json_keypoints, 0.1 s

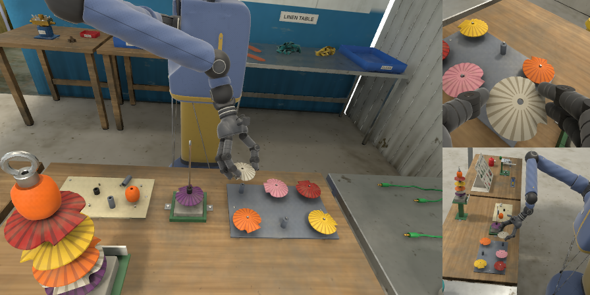R 757 130 121, 64 32 -70, 54 -84 11, 71, tips 0 -48 177, 15 39 178, -15 52 178. Base. Camera 1361 -14 655, -80 8 -60, 4 100 9
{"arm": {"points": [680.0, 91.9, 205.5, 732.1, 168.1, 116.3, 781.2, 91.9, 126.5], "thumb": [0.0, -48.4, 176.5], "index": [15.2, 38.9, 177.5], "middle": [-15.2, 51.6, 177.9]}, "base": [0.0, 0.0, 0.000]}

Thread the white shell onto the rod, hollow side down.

{"arm": {"points": [686.1, 76.0, 255.6, 744.6, 143.6, 167.0, 783.4, 78.6, 175.8], "thumb": [0.0, -39.7, 175.6], "index": [15.2, 39.2, 177.5], "middle": [-15.2, 40.6, 176.9]}, "base": [0.0, -0.1, 0.000]}
